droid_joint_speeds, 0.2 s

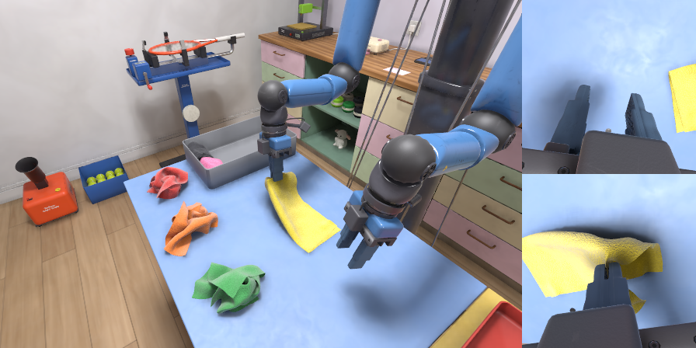R joints -9 3 101 11 -96 17, 471 -110 103, 10 21 -97, -10 -97 -22, 2. L joints 1 5 103 5 -94 -20, 519 202 131, 25 -9 -97, -34 -94 0, 39. Torso joints 777. Base. Camera 850 402 607, -42 -66 -62, -83 56 -3

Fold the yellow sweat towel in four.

[0.03, -0.09, 0.44, 0.16, -0.01, 0.50, 1.00, 0.00, 0.00, 0.00, 0.00, 0.00, 0.00, 0.58, 0.000, 0.000, 0.000, 0.00]
